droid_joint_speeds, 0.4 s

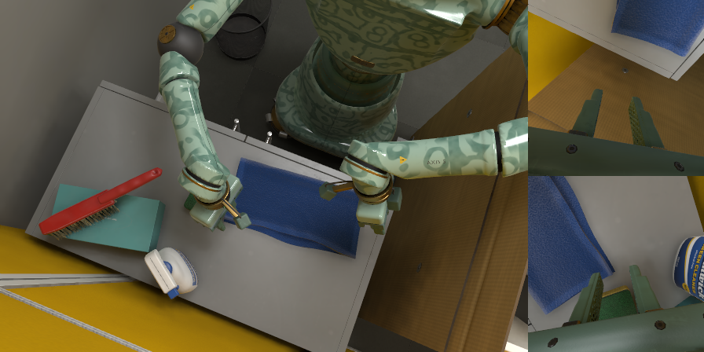R joints 80 27 -60 74 102 -106 -7, 636 -158 110, 18 20 -96, 97 -19 14, 34. L joints 129 14 -122 97 129 -103 24, 531 143 183, 21 42 -88, -96 -7 -26, 34. Torso joints 267. Camera 722 -45 1134, -19 -7 -98, -37 93 1

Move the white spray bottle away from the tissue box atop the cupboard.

[-0.12, 0.18, 0.12, 0.33, -0.42, 0.44, 0.42, 0.69, 0.61, 0.11, 0.05, 0.67, 0.03, 0.00, 0.51, 0.69, 0.000]
